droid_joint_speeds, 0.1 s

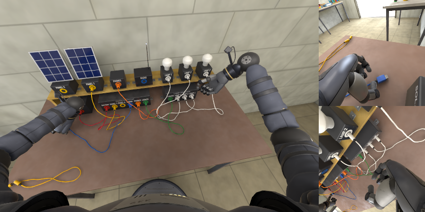R joints 45 37 -26 83 86 -95 97, 565 -181 231, -17 95 -26, 28 -20 -94, 7, tips 18 31 106, 18 63 108, 6 44 74, -10 41 66, -21 39 59. L joints 34 54 -52 81 31 -107 172, 454 535 30, 24 35 -91, 82 -58 0, 16, tips 17 -26 106, 17 -69 108, 6 -44 74, -10 -40 66, -21 -39 60. Torso joints 772. Base. Head 0 53. Camera 125 0 655, 61 0 -80, 0 -100 0

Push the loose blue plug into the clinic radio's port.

[0.01, 0.00, 0.00, -0.01, 0.00, 0.00, -0.01, 0.92, 0.000, 0.000, 0.000, 0.000, 0.000, 0.000, 0.000, 0.000, 0.000, 0.000, 0.000, 0.000, 0.000, 0.000, 0.000, -0.01, -0.08, -0.02, -0.16, -0.05, 0.10, -0.02, 0.84, 0.000, 0.000, 0.000, 0.000, 0.000, 0.000, 0.000, 0.000, 0.000, 0.000, 0.000, 0.000, 0.000, 0.000, 0.000, 0.000, 0.000, 0.000, 0.00, 0.00, 0.00]
